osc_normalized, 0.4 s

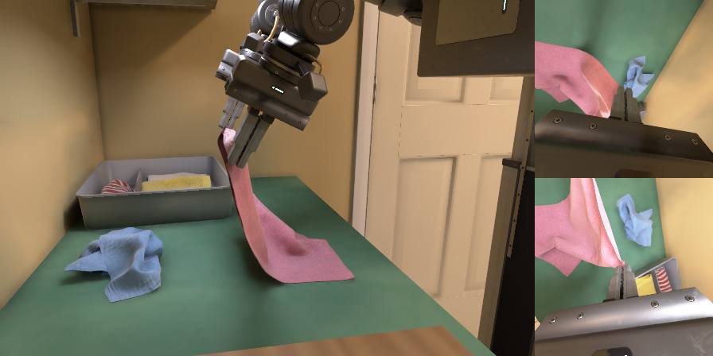R 573 -56 229, 44 17 -88, 90 -3 44, 2. L 570 152 205, 44 -19 -88, 90 6 43, 2. Base. Camera 617 674 301, -16 -96 -24, -99 16 0

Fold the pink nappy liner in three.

[0.167, 0.003, -0.136, 0.003, -0.079, -0.001, 0.91, 0.156, 0.002, -0.119, -0.006, -0.104, 0.014, 1.00, 0.000, 0.000, 0.000]
